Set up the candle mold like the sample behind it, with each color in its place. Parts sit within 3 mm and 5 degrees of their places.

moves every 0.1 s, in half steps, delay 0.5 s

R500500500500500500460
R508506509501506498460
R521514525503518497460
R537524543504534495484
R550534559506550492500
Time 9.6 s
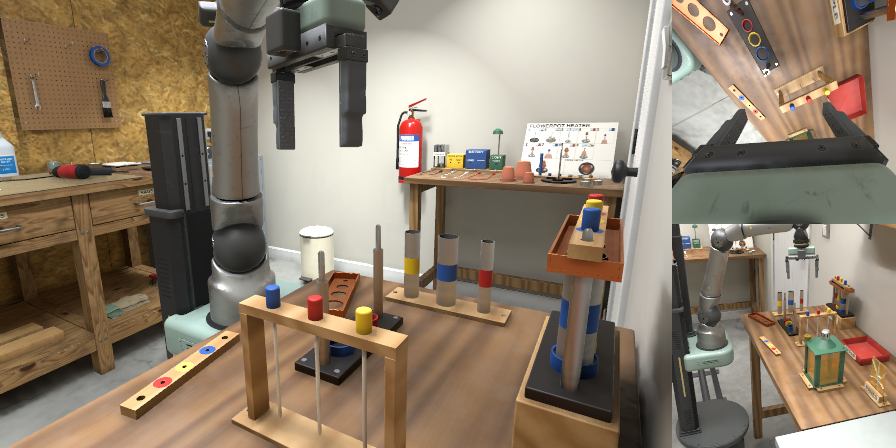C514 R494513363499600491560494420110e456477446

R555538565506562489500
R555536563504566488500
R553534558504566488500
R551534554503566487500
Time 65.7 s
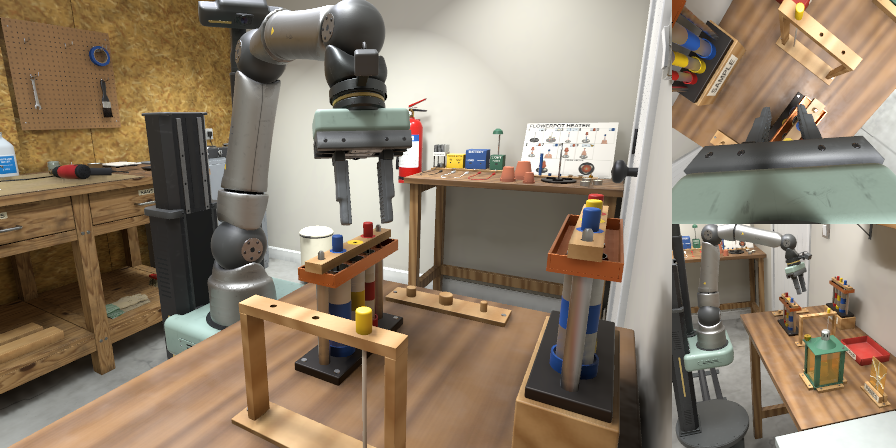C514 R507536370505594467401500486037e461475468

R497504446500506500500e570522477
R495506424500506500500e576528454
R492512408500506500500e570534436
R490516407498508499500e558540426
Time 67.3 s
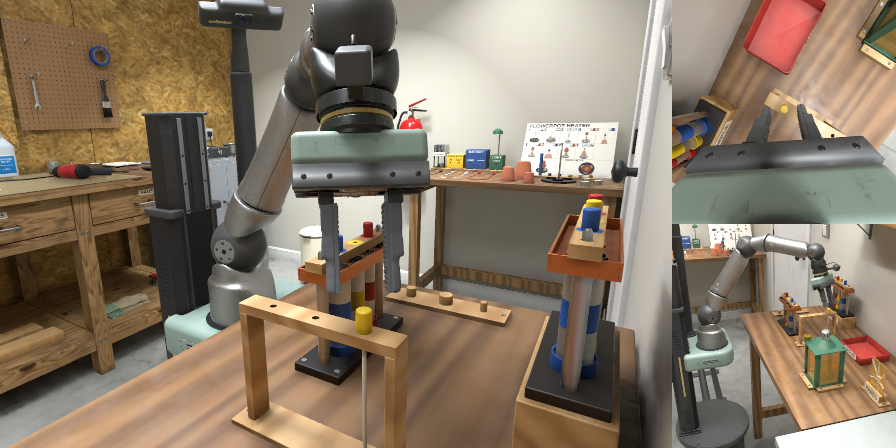C514 R505541334502594466400500496037e490489443

hold
hold
R499500502500500500462
hold
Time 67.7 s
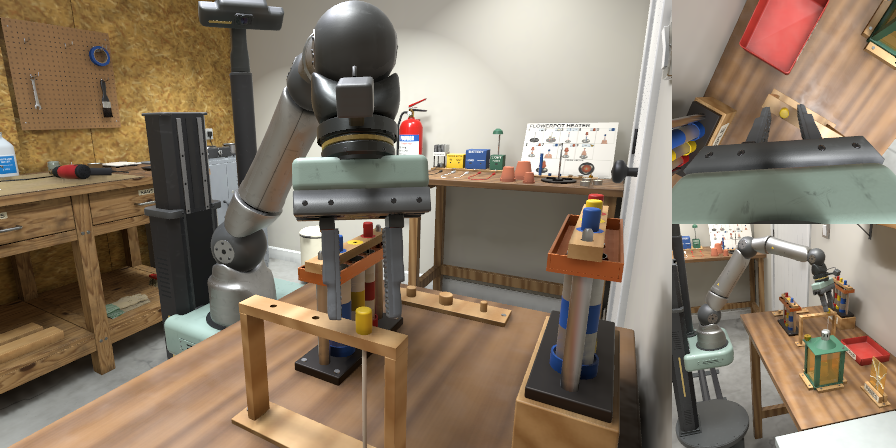C514 R505547333502594466400500496037e491490442

R500500500
hold
R500496500
R500476500
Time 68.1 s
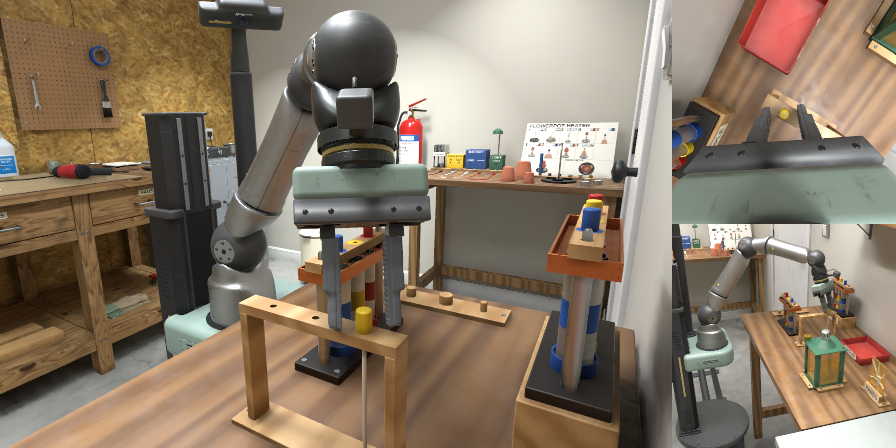C514 R505548333502594466400500496022e491490442

R500452500
R500426500
R500406500
R498396499
R500398500e495506478
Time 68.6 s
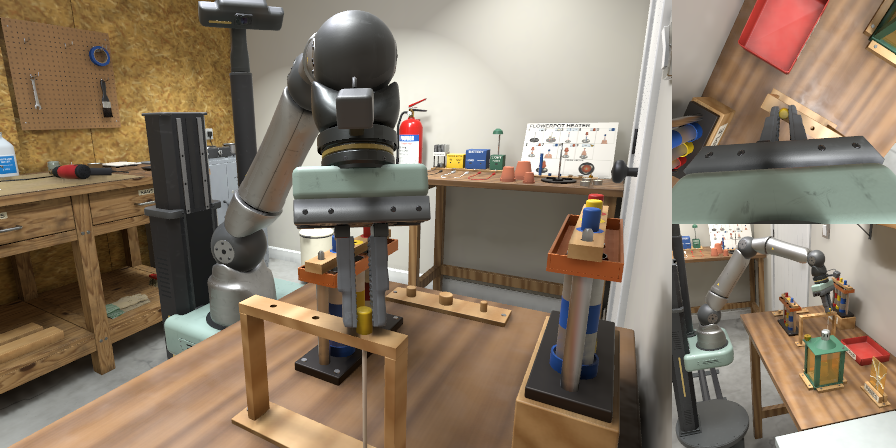C514 R505547333502594466400500496012e491490442

R500414500
R502432504
R500454523
R500472551
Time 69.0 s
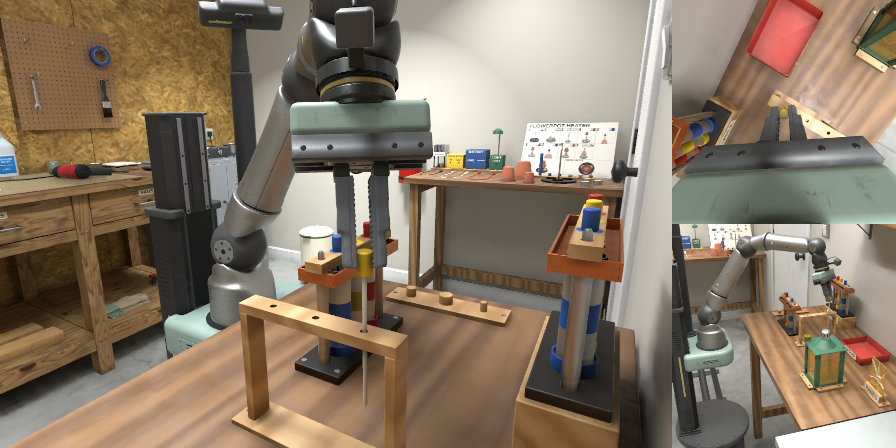C514 R505529333502594466400500496012e488489440

R501482581
R502488599
R498492607
R497498606e385456574
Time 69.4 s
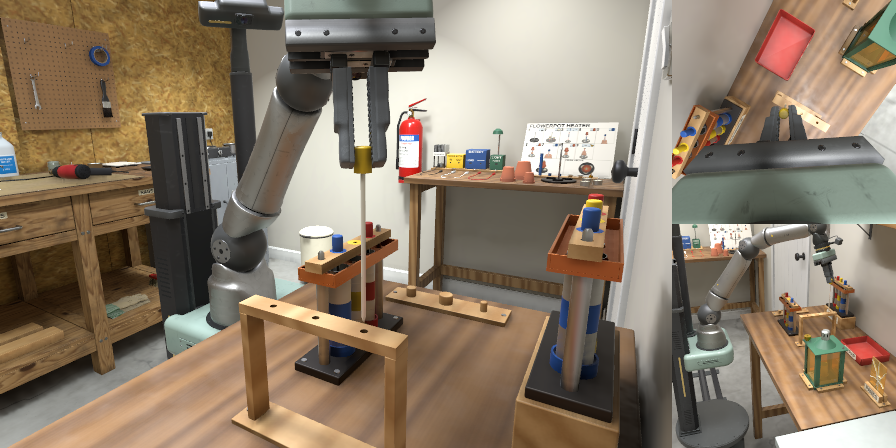C514 R505513333501594466400500496012e487490436

R500502605e346462540
R501504604e331478502
R502506599e350498476
R500508595e384508475
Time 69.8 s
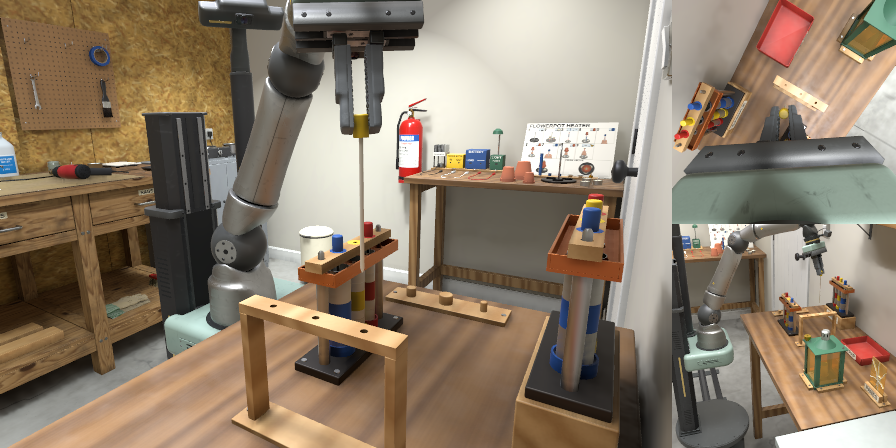C514 R505508349502594466400500496012e480482452

R498508576500500500500
R498510550
R501512524
R501510508
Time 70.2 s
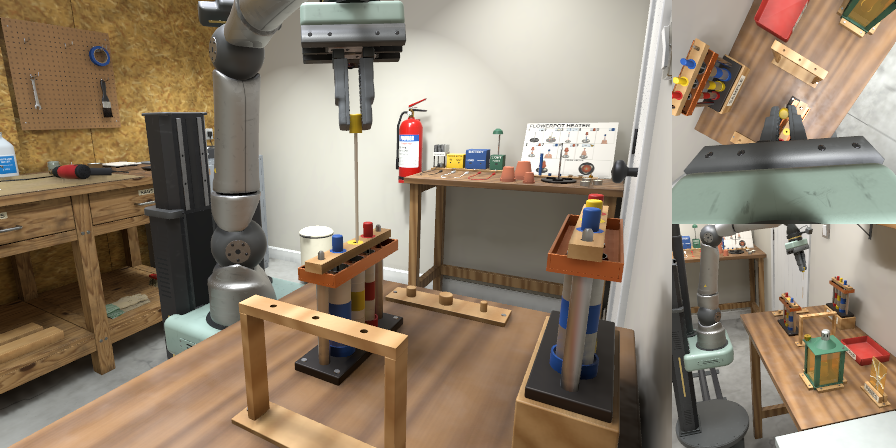C514 R505508372502594466400500496012e449474461

R500506500
hold
hold
R500500500
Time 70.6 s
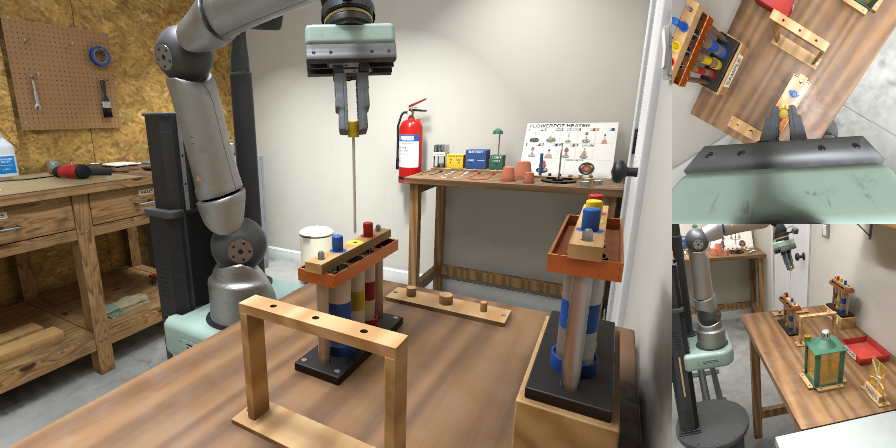C514 R505510388502594465400501495012e430476458

hold
R500504500
R500510500502500501500
R500516500
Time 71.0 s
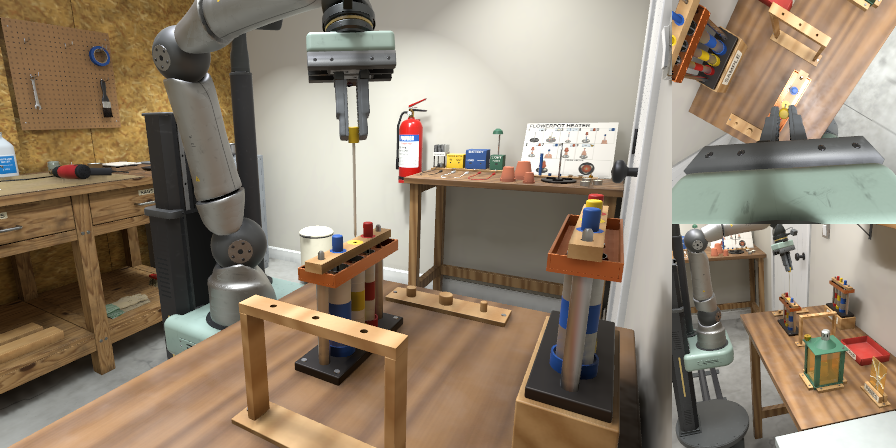C514 R505512389502594466400500495012e430476458

R500522500
R498534499
R501548498
R500570500
R500588500e487504494
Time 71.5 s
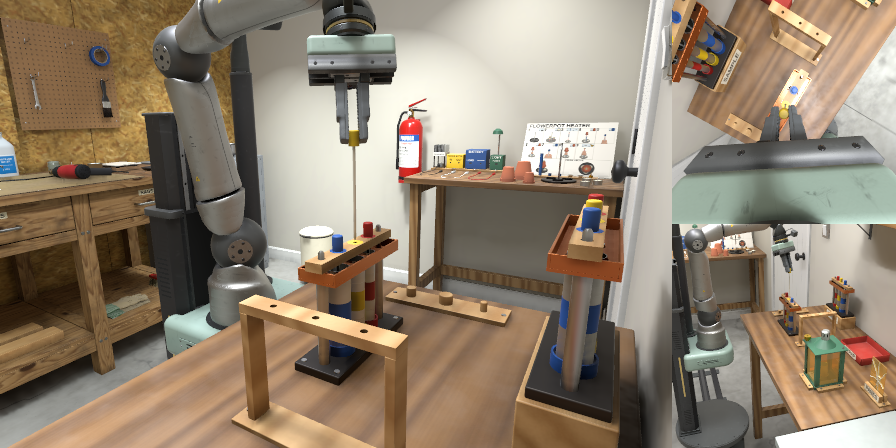C514 R505513389501594466400500495012e430476458

R500592500
R500586500
R499562502
R500536500
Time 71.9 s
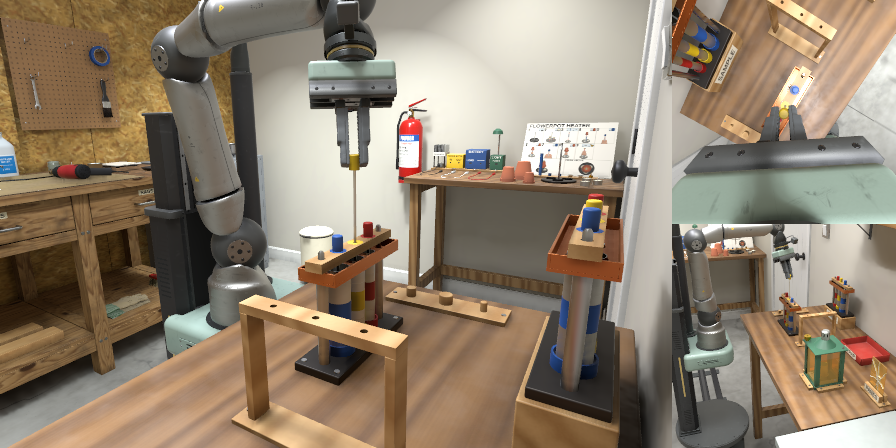C514 R505525389501594466400500496012e429476458

R500516500
hold
hold
R500500500
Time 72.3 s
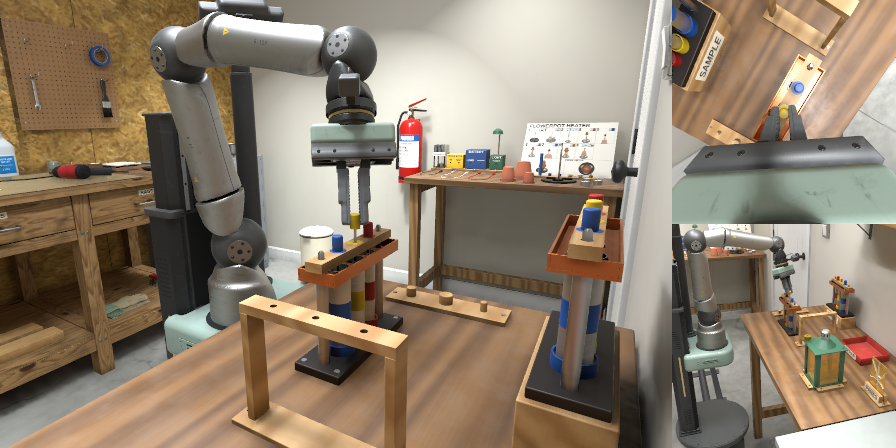C514 R505543389501594466400500496012e429476458

R500500500500500500514
hold
hold
hold
R500492500
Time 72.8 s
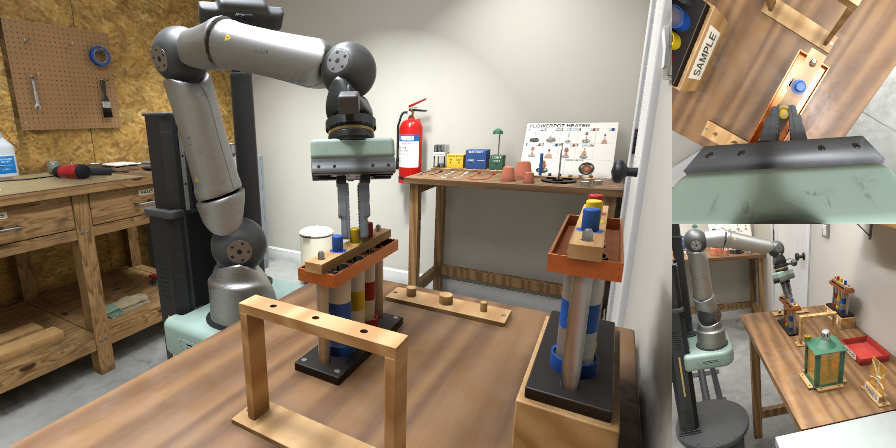C514 R505545389501594466400500496012e429476458

R500474500
R499452502
R492432509e477506494
R485422521500500500534e464508491
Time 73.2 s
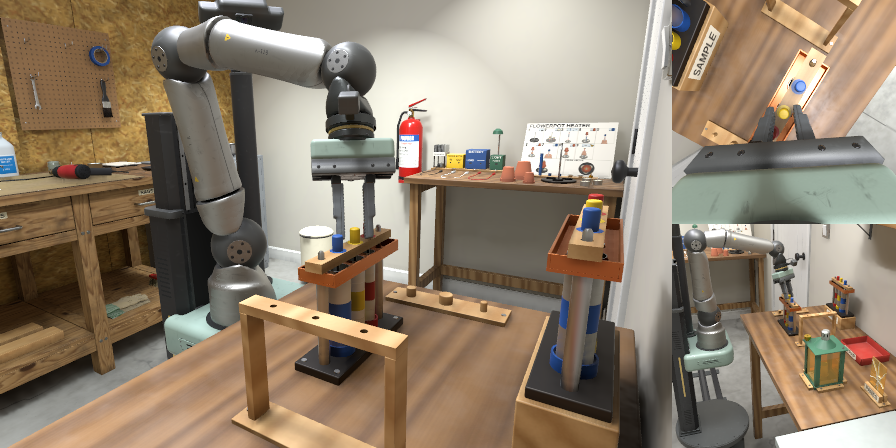C514 R505545389501594466400500496026e429476458

R474428533
R473444537
R477462528
R486480520
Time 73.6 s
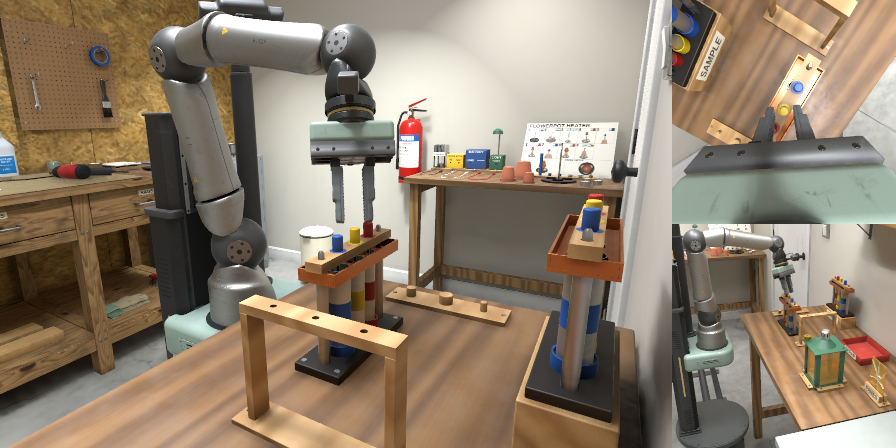C514 R505537390501594466400500495026e428476458

hold
R499498502
hold
hold
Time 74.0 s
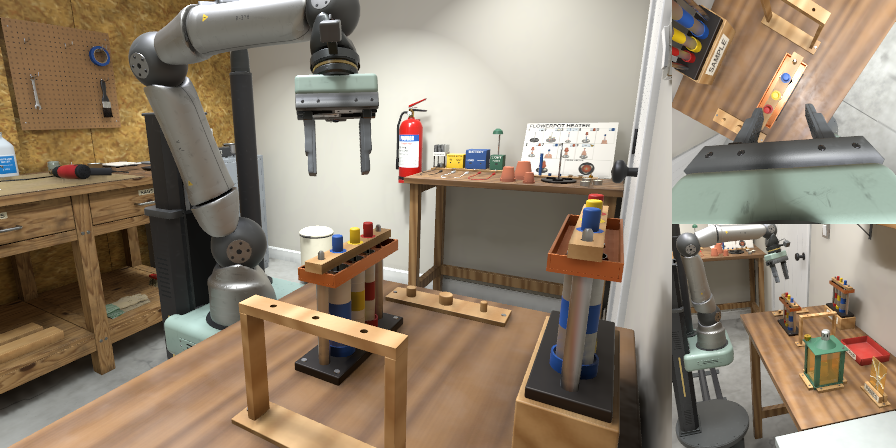C514 R499523397502594466400500495060e419478457

hold
hold
hold
hold
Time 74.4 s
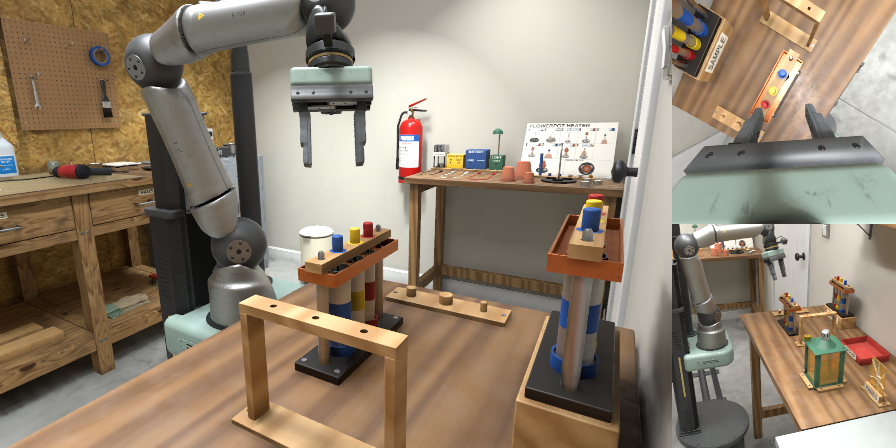C514 R498521398502594466400500495060e417479457

hold
hold
hold
hold
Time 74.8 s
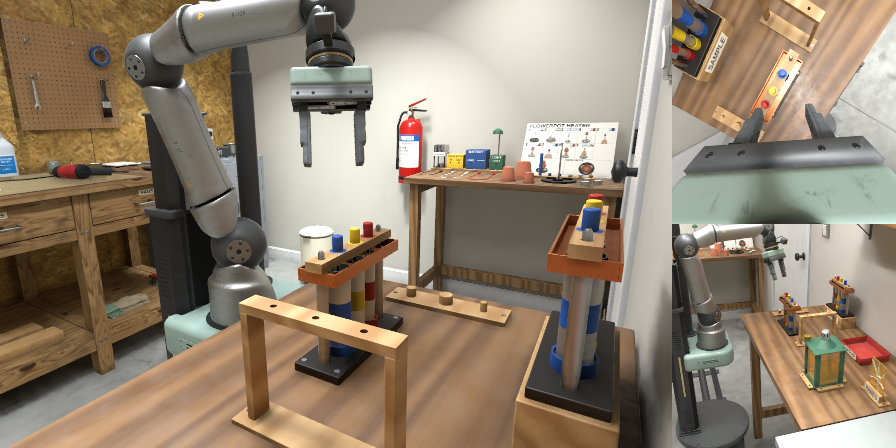C514 R498521398501594466400500496060e417479457

hold
hold
hold
hold
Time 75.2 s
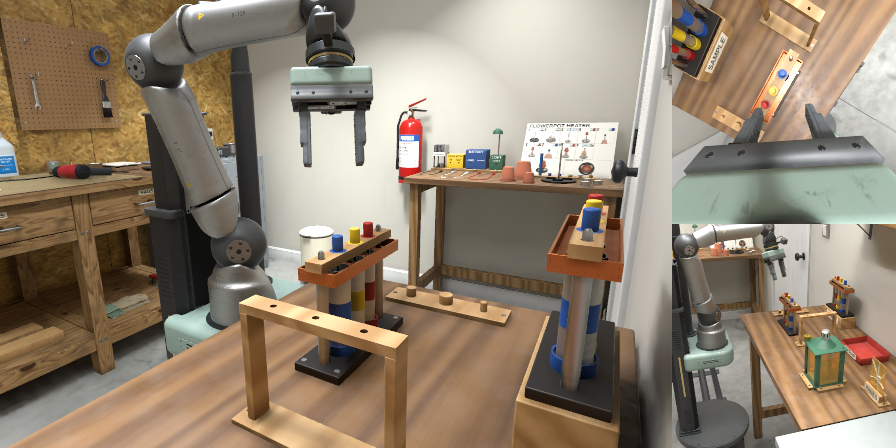C514 R498521398501594466400500496060e417479457

done
